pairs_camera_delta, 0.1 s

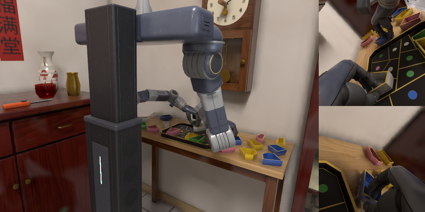R 376 176 1151, 22 95 24, 97 -23 2, 12, tips 15 33 125, 24 61 125, 6 60 125, -10 41 66, -22 40 59. L 225 121 1332, 23 97 12, -89 16 43, 0, tips 15 -40 124, 24 -54 126, 6 -55 125, -10 -42 56, -22 -42 51. Base. Camera 452, 1 -97 -22

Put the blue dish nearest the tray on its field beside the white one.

R: position x=+0 y=+3 z=+1 rotation rx=+0.1 ry=+0.0 rz=+0.0 grip=-8 thumb thumb_x=+0 thumb_y=+5 thumb_z=+0 index index_x=+0 index_y=-5 index_z=+0 middle middle_x=+0 middle_y=-5 middle_z=+0 ring ring_x=+0 ring_y=+0 ring_z=+0 little little_x=+0 little_y=+0 little_z=+0 | L: position x=+0 y=+8 z=+2 rotation rx=+0.0 ry=+0.0 rz=+0.0 thumb thumb_x=+1 thumb_y=-7 thumb_z=-3 index index_x=-1 index_y=+4 index_z=-2 middle middle_x=+0 middle_y=+4 middle_z=-2 ring ring_x=+0 ring_y=-1 ring_z=+0 little little_x=+0 little_y=+0 little_z=+0 | base forward=+0 left=+0 turn_left=+0.0
